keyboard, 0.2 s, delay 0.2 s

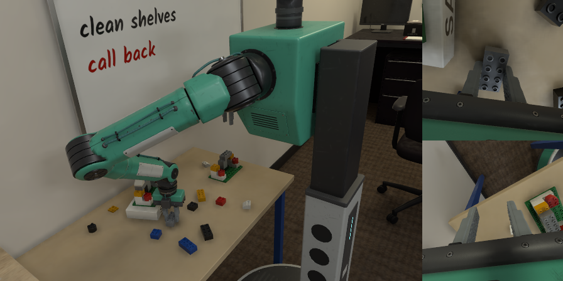R 46 640 1559, 0 100 -1, 55 -1 -83, 44. L -201 794 998, -1 100 1, 98 1 -18, 31. Base. Camera 817, -3 43 90, 100 6 0

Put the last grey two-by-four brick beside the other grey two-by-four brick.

L> d21 r16 w38 e3 x10
